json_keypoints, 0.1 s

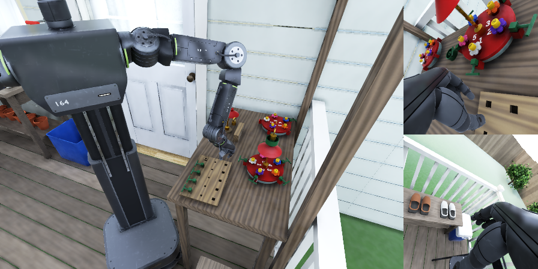R 403 -380 505, -1 0 -100, 99 17 -1, 81, tips 13 -10 103, 18 89 104, 3 90 105, -11 90 102, -24 88 86. L 193 474 78, -16 -12 -98, 3 -99 11, 17, tips 13 -19 105, 13 -60 106, 5 -36 62, -8 -33 56, -18 -33 50. Base. Camera 783 77 774, -71 33 -62, 43 90 0
{"right": {"points": [403.6, -380.4, 624.7, 353.4, -389.0, 505.0, 452.5, -371.7, 504.5], "thumb": [12.6, -10.4, 103.3], "index": [17.8, 89.1, 104.2], "middle": [3.3, 89.7, 105.3], "ring": [-10.5, 90.0, 102.2], "little": [-23.7, 87.9, 85.7]}, "left": {"points": [211.3, 488.1, 195.4, 193.1, 456.1, 79.8, 192.1, 492.5, 75.7], "thumb": [12.6, -19.1, 104.9], "index": [12.9, -60.2, 105.5], "middle": [5.1, -36.4, 61.9], "ring": [-8.4, -33.5, 55.7], "little": [-18.1, -33.2, 49.6]}, "base": [0.0, 0.0, 0.000]}

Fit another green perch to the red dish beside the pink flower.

{"right": {"points": [402.2, -379.1, 625.5, 352.1, -387.8, 505.7, 451.2, -370.5, 505.3], "thumb": [12.5, -10.3, 103.3], "index": [17.8, 89.0, 104.3], "ring": [-10.6, 89.9, 102.2]}, "left": {"points": [209.3, 480.7, 193.4, 189.2, 447.0, 78.5, 185.4, 483.2, 74.4], "thumb": [12.5, -19.1, 104.9], "index": [12.8, -60.0, 105.5], "middle": [4.7, -36.7, 61.4], "ring": [-8.4, -33.4, 55.7], "little": [-17.8, -33.3, 49.1]}, "base": [0.0, 0.1, 0.000]}
